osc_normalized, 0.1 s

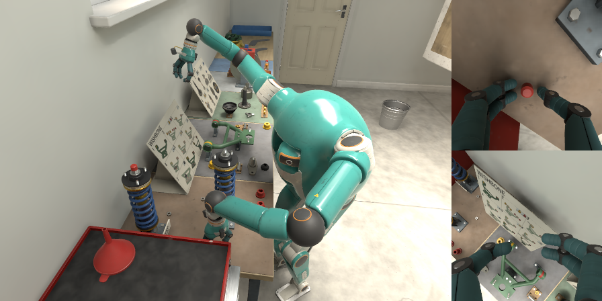R 381 -515 408, 36 6 -93, 17 -98 0, 42, tips 0 -30 129, 12 29 130, -12 29 130. L 494 117 17, 0 1 -100, -100 -9 0, 32, tips 0 25 146, 12 -24 147, -12 -23 147. Base. Camera 741 686 895, -36 -73 -58, -90 44 0

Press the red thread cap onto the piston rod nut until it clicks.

[0.000, 0.000, 0.000, 0.000, 0.000, 0.000, 0.33, 0.000, 0.000, 0.000, 0.000, 0.000, 0.000, 0.000, 0.000, 0.000, 0.000, 0.000, 0.000, 0.000, 0.000, 0.000, 0.60, 0.000, -0.027, -0.002, 0.000, 0.034, 0.000, 0.000, 0.034, -0.001, 0.000, 0.000, 0.000]
